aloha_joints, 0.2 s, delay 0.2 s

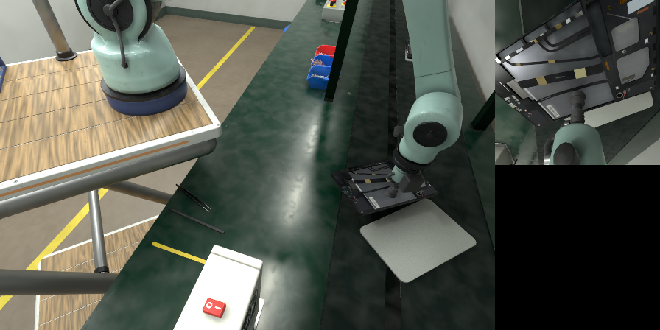R joints 24 63 -16 92 29 29 53, 682 -428 50, 0 0 -100, 94 -35 0, 0. Camera 226 -644 546, 30 63 -72, 90 -43 0
[0.415, 1.102, -0.272, 1.602, 0.513, 0.508, 0.932, 0.00]

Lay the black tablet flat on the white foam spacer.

[0.574, 1.216, -0.255, 1.322, 0.402, 0.648, 0.832, 0.00]
